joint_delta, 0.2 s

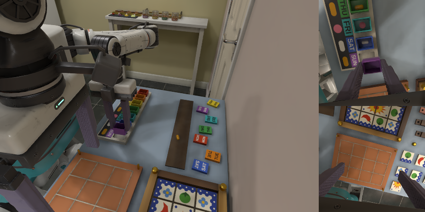R joints 122 52 -83 119 -55 108 -107, 318 -208 224, 0 0 -100, 0 -100 0, 128. L joints 89 29 -76 133 -86 97 8, 294 65 69, 6 -7 -100, 99 -9 7, 42. Torso joints 244. Base. Camera 474 -357 504, -9 78 -62, 99 14 3

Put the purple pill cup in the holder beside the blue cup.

L486511491523487493507495 B500500500
